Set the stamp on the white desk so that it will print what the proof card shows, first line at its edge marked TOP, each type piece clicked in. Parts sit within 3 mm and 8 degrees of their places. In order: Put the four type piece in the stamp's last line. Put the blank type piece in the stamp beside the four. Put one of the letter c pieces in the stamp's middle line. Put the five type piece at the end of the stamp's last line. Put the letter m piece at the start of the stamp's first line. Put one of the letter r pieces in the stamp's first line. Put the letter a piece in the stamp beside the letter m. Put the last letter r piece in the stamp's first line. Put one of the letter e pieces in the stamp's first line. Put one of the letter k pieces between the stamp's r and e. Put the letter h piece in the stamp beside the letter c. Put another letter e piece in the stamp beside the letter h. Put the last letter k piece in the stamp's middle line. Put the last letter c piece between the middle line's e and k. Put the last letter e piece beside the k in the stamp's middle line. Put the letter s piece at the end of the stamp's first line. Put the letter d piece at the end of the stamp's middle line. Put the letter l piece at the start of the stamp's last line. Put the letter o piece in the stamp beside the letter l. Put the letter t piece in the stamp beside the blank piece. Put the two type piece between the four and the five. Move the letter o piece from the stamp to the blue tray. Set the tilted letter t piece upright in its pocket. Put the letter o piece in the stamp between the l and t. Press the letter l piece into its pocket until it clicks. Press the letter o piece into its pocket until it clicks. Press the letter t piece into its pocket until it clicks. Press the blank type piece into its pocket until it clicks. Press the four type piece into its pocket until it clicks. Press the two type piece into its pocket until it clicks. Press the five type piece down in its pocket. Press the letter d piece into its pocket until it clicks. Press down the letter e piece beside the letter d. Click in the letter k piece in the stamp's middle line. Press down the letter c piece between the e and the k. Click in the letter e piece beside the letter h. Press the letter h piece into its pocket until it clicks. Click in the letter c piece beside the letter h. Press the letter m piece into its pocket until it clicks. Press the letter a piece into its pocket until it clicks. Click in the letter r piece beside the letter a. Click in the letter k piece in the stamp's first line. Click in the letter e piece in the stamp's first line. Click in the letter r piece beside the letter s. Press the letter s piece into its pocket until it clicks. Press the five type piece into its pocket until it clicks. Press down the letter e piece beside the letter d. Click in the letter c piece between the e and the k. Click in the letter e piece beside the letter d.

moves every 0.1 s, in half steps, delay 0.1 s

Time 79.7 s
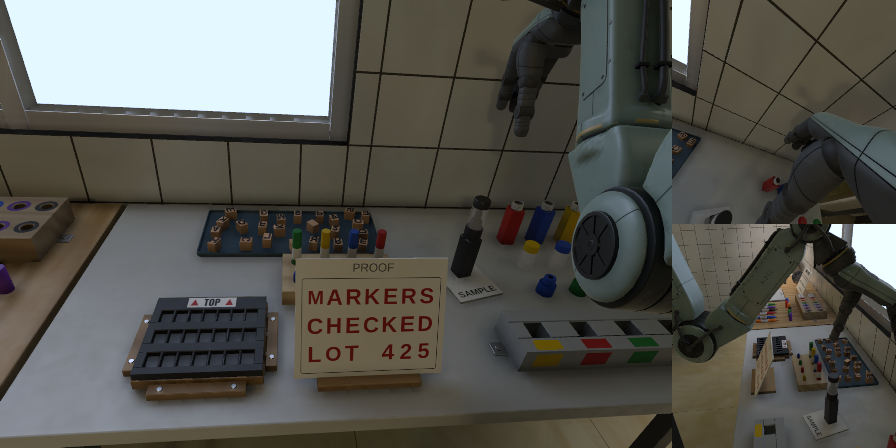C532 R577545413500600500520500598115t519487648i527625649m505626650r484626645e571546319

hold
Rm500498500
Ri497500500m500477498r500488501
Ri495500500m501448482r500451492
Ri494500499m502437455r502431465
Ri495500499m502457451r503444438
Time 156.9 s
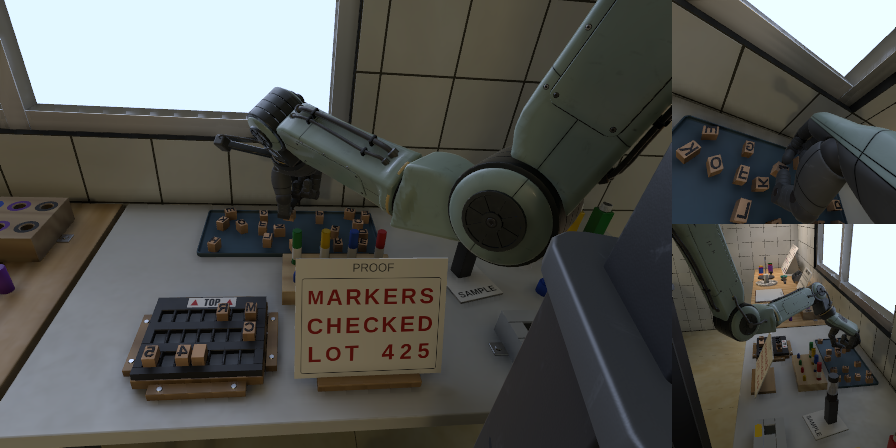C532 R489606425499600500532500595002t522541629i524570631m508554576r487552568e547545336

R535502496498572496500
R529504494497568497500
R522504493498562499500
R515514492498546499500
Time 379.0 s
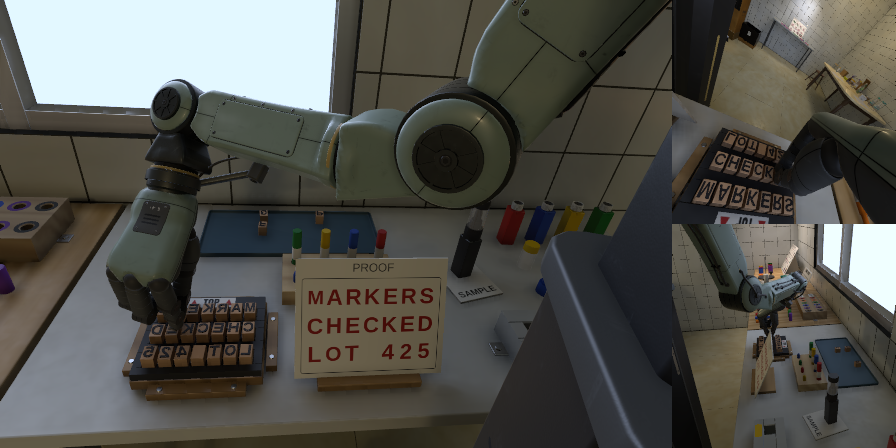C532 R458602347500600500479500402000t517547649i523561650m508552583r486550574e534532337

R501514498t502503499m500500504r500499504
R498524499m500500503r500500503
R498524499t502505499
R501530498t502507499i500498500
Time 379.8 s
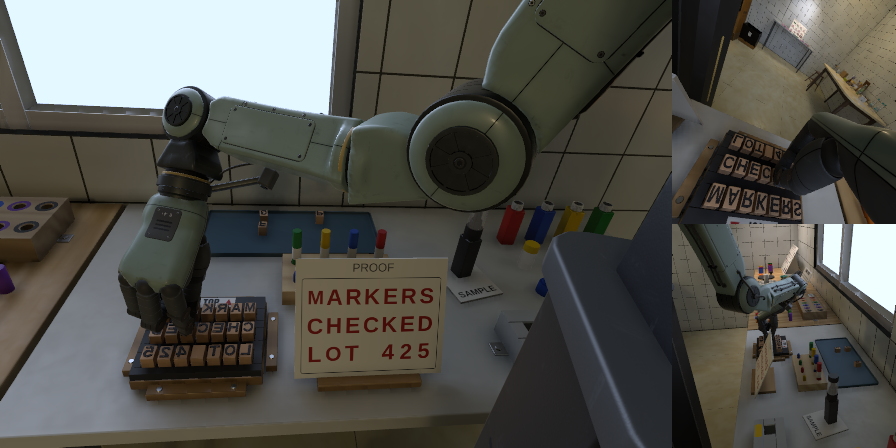C532 R459603347499600499479499402000t518546650i523560650m508552588r486549579e534532337

R499516507i503485494m500500496
R500494503m500500496r500500497
R513488501m500500496r500500497
R531490501t503514495i501490496m500500496r500501497
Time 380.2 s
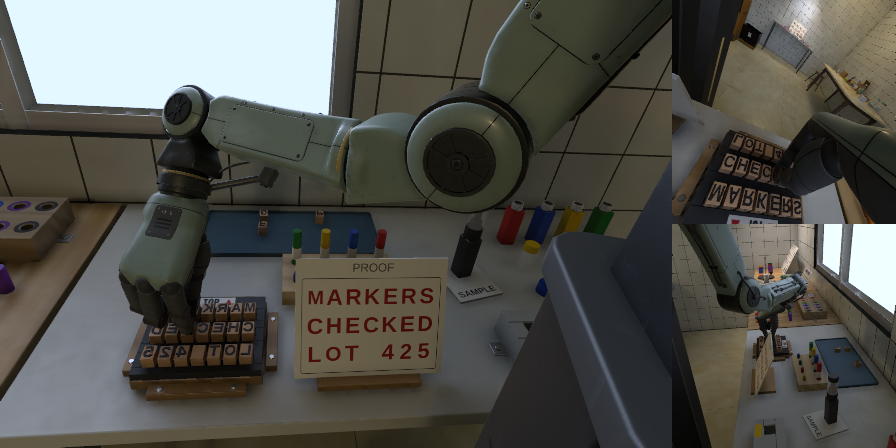C532 R459603347500600500479500402000t517548649i524560650m508552583r486549574e534533337

R533498502i500489496m500500496r500501497
R516506500t503515495r500501497
R500516500m500501498r500501497
R497524500t503507498i501495498m500501500r500501499
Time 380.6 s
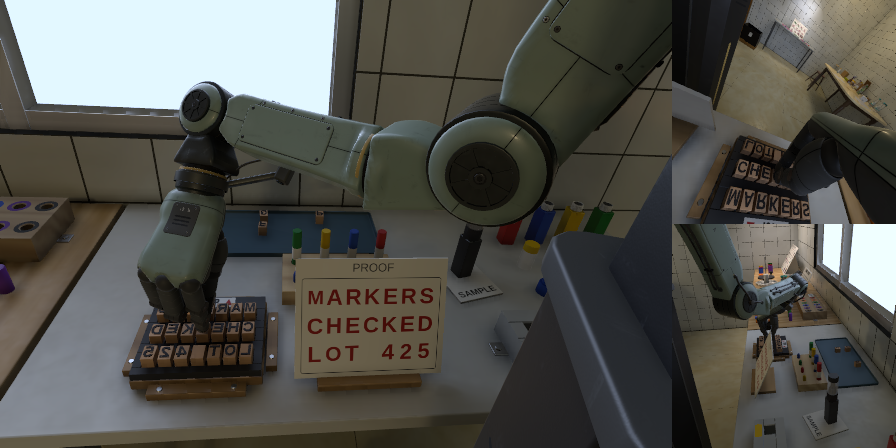C532 R465602348500600500479500402000t517549648i523561650m508552578r486550570e539534335

R500526497t503505499i500498499m500500504r500500503
R503534497t502501500i500501500m500499507r500499506
R501536498m500499508r500498507
R500536503m500500506r500499506
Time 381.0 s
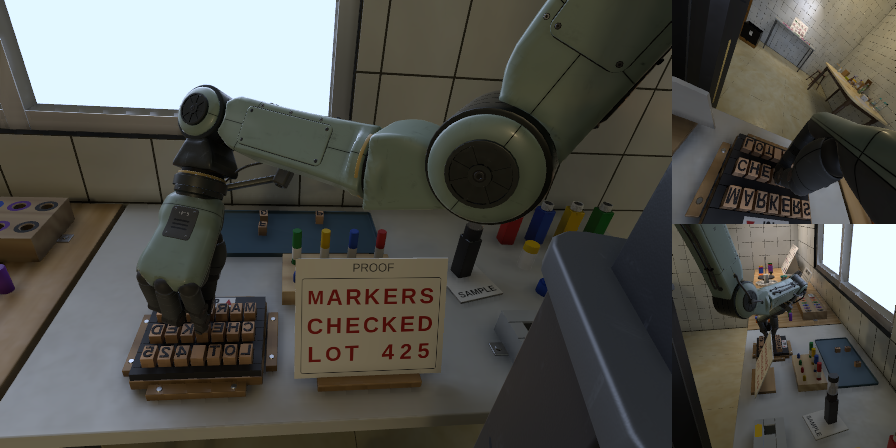C532 R464603348499600501479501402000t517548649i523561650m508552581r486550572e538534335

R500536506m500500504r500499504
R500536506t502502500m499500503
R500520503t502502500i500499500r500500501
R501496499
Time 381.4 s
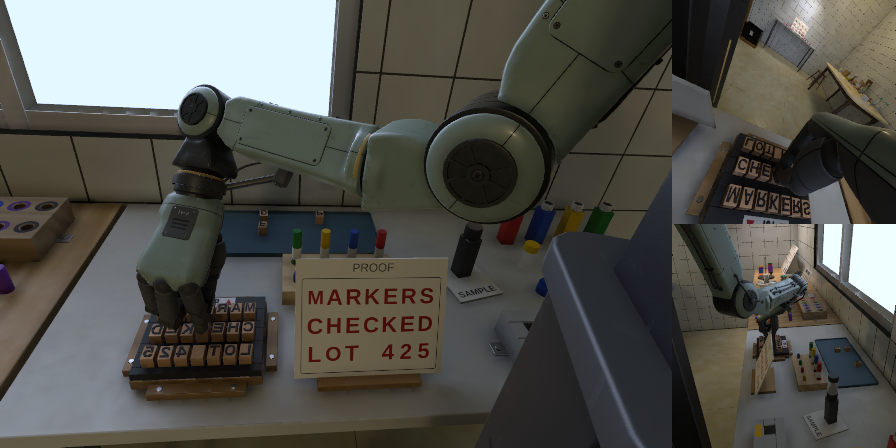C532 R464603348500600501479501402000t518549649i523562650m508552588r487548578e538534336

R501488499t502505499i500496499
Rt503508498i501493498m500500498r500500499
Ri501494498m501500497r500500497
R501498498t503506498i501495498m501500497
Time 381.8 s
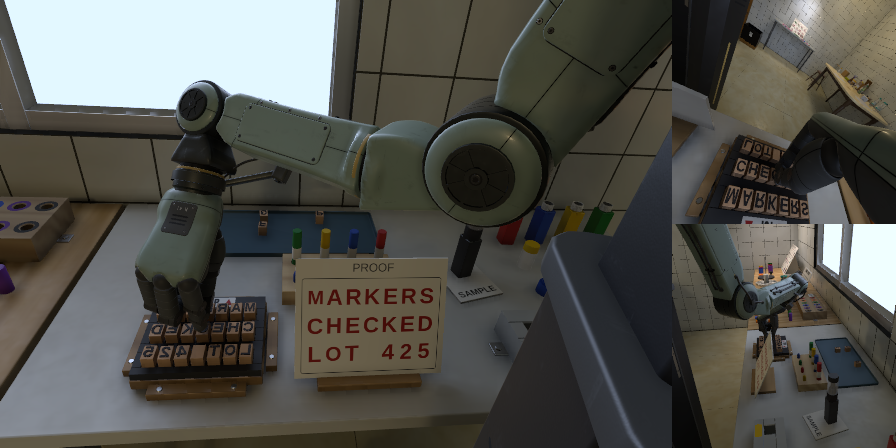C532 R464602348500600500479500402000t517548649i522562650m507552588r486548578e539534335

Rt503509498i501493498m500500498
Rt503513496i502488496m500500497r500501497
R511502502m500500496r500500497
R531502504t502503499i500497499m500500496r500500497
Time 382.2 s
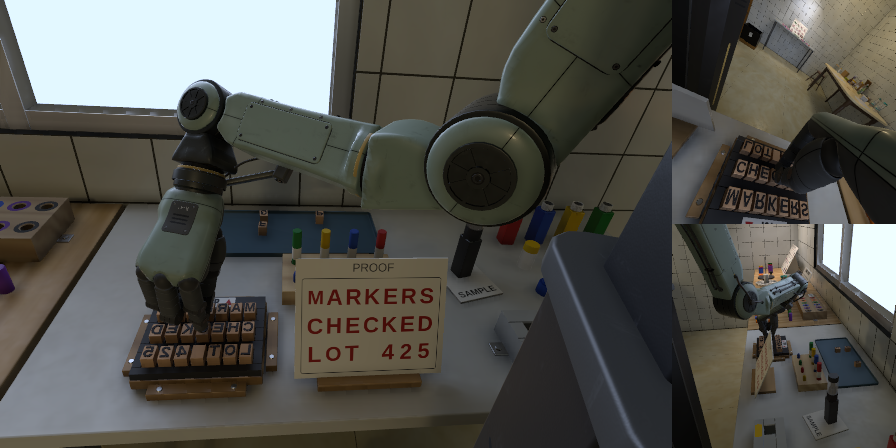C532 R464602348500600500479500402000t517549649i523562650m508552585r486549575e539534335

R533504502t502500499i500501500m500501500r500501500
R516508500t502500499m500500504r500500503
R503514500t502502499m500500505r500500505
R498522499m500500504r500499504
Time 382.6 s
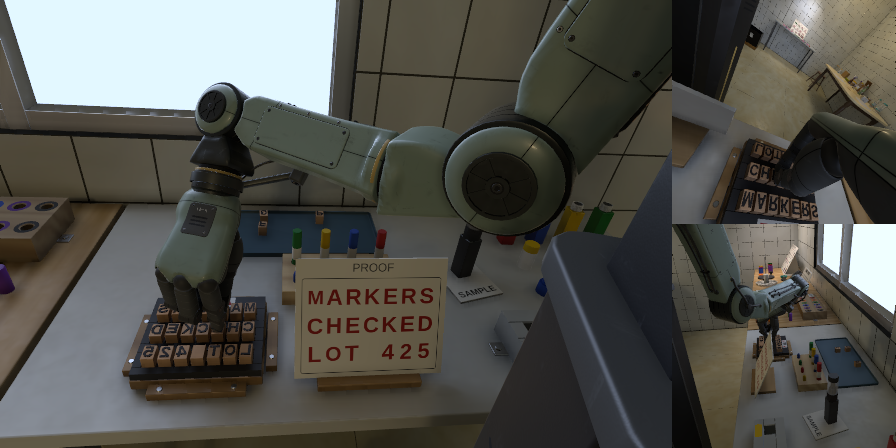C532 R470602348500600500479500402000t517547649i523561650m508553582r486549573e543535334

R498524499t502504499i500501500
R501530498t502507499i500499500
R502532501t502510498i500499500r500500499
R500532506t502509498m500500499
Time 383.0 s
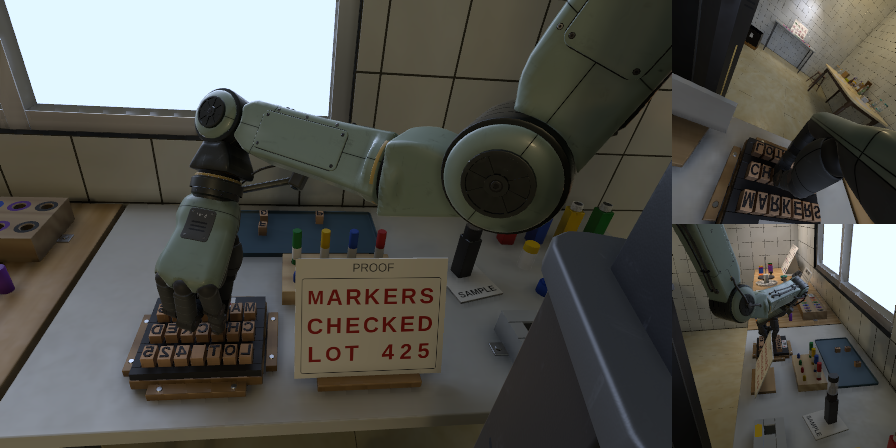C532 R469604348499600500479500402000t518545649i524558649m508553587r487548578e542535334

R499534507t503517494i502487495m500500498r500501498
R501534508t502504499i499503501m500500496r500500497
R500518506t503517495i502486495m500500496r500500497
R500496503m500500496r500500497
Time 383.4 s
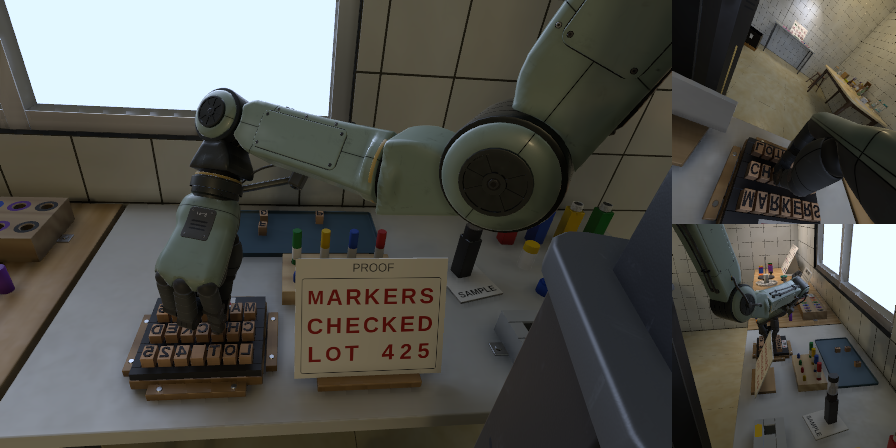C532 R469604348500600499479499402000t518546649i524560650m508553585r486549575e542535334

R513488501i501485494m500500496r500501497
R531488501m500500496r500501497
R533498499t502502499i498502500m500500501r500501500
R517506499t503506498i500498499m500500504r500500503
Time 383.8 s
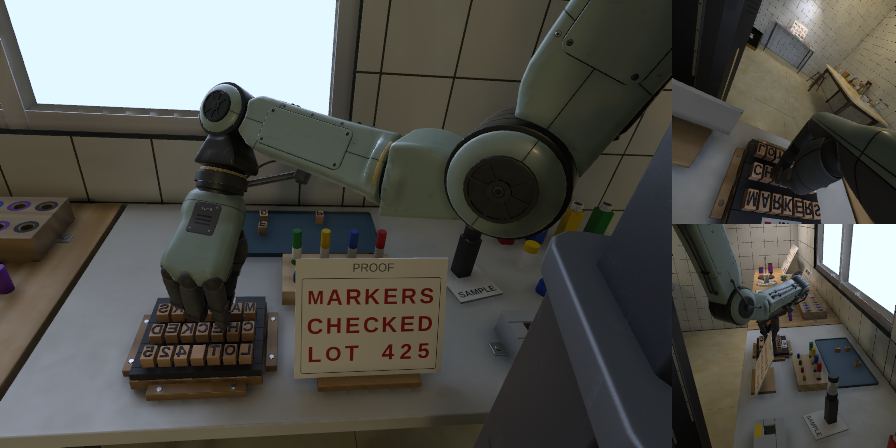C532 R472602349500600500479500402000t516548649i523560650m508553579r486550571e545536333

R503514500t504513496i502489496m500500503r500500502
R497524500t504515495i502486495m500501498r500501498
R498526499m500500496
R501534498t503513496r500501497
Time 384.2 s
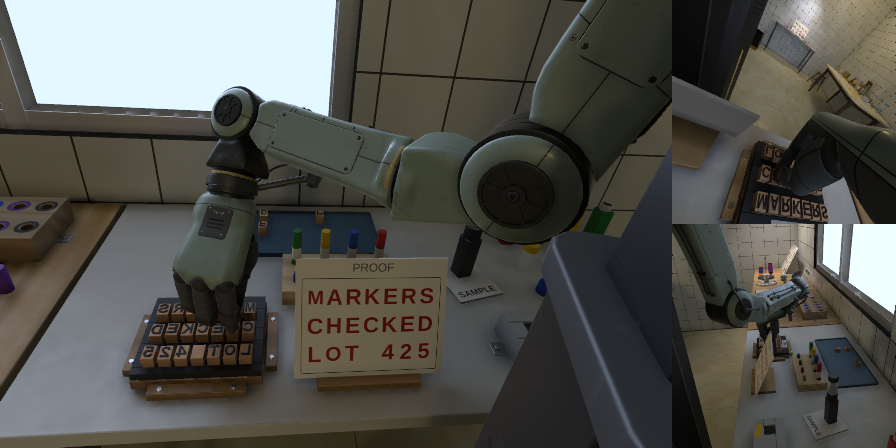C532 R474603349500600500479500402000t517549648i522562650m508553582r486550573e546536332

R500536500t503513496m500500497r500501497
R499536502m500501497
R499536504
R499536507r500500499
